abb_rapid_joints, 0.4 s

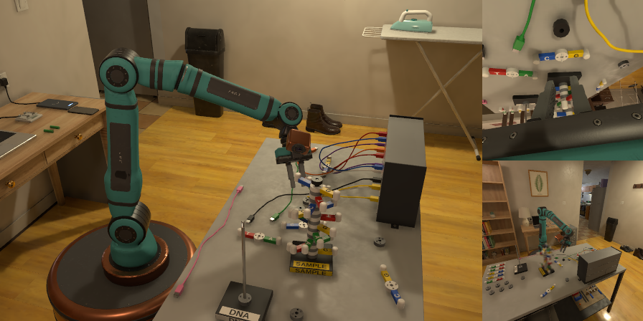R joints -19 1 112 -41 65 97, 682 69 124, 31 -53 -79, 87 49 1, 24. Base. Camera 917 -1151 897, -29 82 -49, 95 32 -2
MoveAbsJ [-18.7,1.1,111.7,-41.4,65.0,96.7], vmax, fine, tool0;
g_MoveTo 23.7;
Set_base [0.0,0.0,0.0];

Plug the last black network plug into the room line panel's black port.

MoveAbsJ [-14.4,-2.1,116.0,-29.8,74.8,112.0], vmax, fine, tool0;
Set_base [0.1,0.1,0.0];
